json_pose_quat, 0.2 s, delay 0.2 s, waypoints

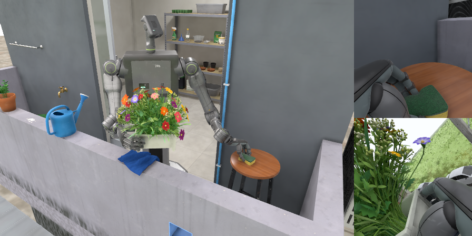R 642 -38 1055, 21 97 -10, 98 -21 1, 89, tips 18 -5 148, 25 107 151, 5 98 150, -15 102 145, -33 106 130. L 414 613 736, 30 38 -88, 58 -80 -15, 39, tips 20 -22 149, 25 -80 150, 5 -78 149, -15 -72 144, -33 -74 130. Camera 1701 45 1665, -90 7 -44, 8 100 0
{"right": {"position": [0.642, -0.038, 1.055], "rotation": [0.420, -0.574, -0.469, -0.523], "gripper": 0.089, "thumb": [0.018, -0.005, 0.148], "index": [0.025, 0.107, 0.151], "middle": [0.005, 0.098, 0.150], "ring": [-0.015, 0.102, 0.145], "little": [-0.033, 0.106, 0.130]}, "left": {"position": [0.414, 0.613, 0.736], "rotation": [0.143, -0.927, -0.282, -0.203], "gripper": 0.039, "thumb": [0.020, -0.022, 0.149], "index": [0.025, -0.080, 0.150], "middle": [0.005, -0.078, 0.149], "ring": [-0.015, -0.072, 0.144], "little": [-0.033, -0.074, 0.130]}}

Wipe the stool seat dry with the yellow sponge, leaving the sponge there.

{"right": {"position": [0.642, -0.036, 1.055], "rotation": [0.421, -0.574, -0.469, -0.523], "gripper": 0.075, "thumb": [0.015, 0.038, 0.147], "index": [0.026, 0.099, 0.152], "middle": [0.005, 0.086, 0.148], "ring": [-0.015, 0.097, 0.145], "little": [-0.035, 0.098, 0.132]}, "left": {"position": [0.396, 0.580, 0.731], "rotation": [0.144, -0.926, -0.277, -0.213], "gripper": 0.023, "thumb": [0.018, -0.031, 0.148], "index": [0.025, -0.076, 0.149], "middle": [0.005, -0.075, 0.149], "ring": [-0.015, -0.075, 0.144], "little": [-0.033, -0.075, 0.130]}}
